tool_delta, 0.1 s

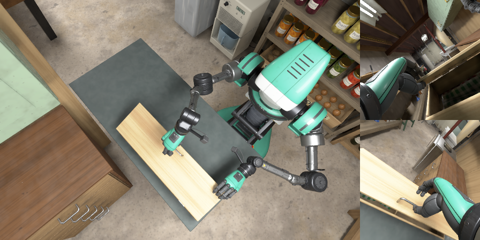R 24 1029 273, 5 100 4, -73 7 -68, 33, tips 15 23 125, 23 71 126, 6 71 125, -10 40 66, -22 39 59. L 223 1102 93, -59 64 -49, 49 77 41, 11, tips 15 -33 125, 21 -63 125, 4 -54 125, -13 -65 121, -27 -56 109. Base. Camera 1264, 4 93 37, 100 -5 0

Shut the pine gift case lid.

R500500500500500500499t500500500i500500500r500500500l501501500 L500500500500500500497t500497499i500500500m500499500r500499500l500500500 B500500500
